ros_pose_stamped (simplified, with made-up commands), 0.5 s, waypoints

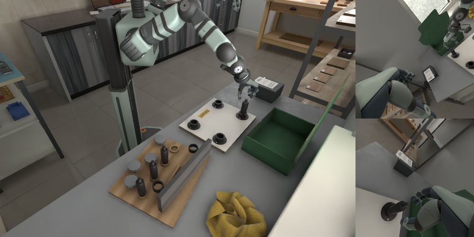R 586 -307 145, -1 1 -100, 90 43 -1, 42, tips 13 12 105, 20 66 105, 5 66 105, -9 35 50. L 491 43 423, 0 1 -100, -91 41 1, 81, tips 13 10 103, 18 -89 104, 3 -89 105, -11 -90 102. Base. Camera 358 -1107 669, -7 76 -65, 100 9 0
right_pose: {position: {x: 0.5863, y: -0.3067, z: 0.1451}, orientation: {x: -0.536, y: -0.844, z: -0.002, w: 0.008}}
right_gripper: {position: 0.0418}
right_thumb: {thumb_x: 0.0125, thumb_y: 0.0120, thumb_z: 0.1046}
right_index: {index_x: 0.0201, index_y: 0.0664, index_z: 0.1050}
right_middle: {middle_x: 0.0047, middle_y: 0.0663, middle_z: 0.1054}
right_ring: {ring_x: -0.0090, ring_y: 0.0352, ring_z: 0.0504}
left_pose: {position: {x: 0.4910, y: 0.0431, z: 0.4226}, orientation: {x: 0.541, y: -0.841, z: -0.004, w: 0.000}}
left_gripper: {position: 0.0806}
left_thumb: {thumb_x: 0.0126, thumb_y: 0.0103, thumb_z: 0.1033}
left_index: {index_x: 0.0177, index_y: -0.0890, index_z: 0.1043}
left_middle: {middle_x: 0.0034, middle_y: -0.0895, middle_z: 0.1053}
left_ring: {ring_x: -0.0106, ring_y: -0.0901, ring_z: 0.1021}
base: {forward: 0.0000, left: 0.0000, turn_left: 0.000}

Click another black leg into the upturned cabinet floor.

right_pose: {position: {x: 0.4366, y: -0.4445, z: 0.1579}, orientation: {x: -0.707, y: -0.707, z: -0.001, w: 0.006}}
right_gripper: {position: 0.0468}
right_thumb: {thumb_x: 0.0123, thumb_y: 0.0091, thumb_z: 0.1045}
right_index: {index_x: 0.0201, index_y: 0.0688, index_z: 0.1050}
right_middle: {middle_x: 0.0057, middle_y: 0.0693, middle_z: 0.1054}
right_ring: {ring_x: -0.0079, ring_y: 0.0339, ring_z: 0.0556}
left_pose: {position: {x: 0.4905, y: 0.0425, z: 0.4227}, orientation: {x: 0.541, y: -0.841, z: -0.004, w: 0.000}}
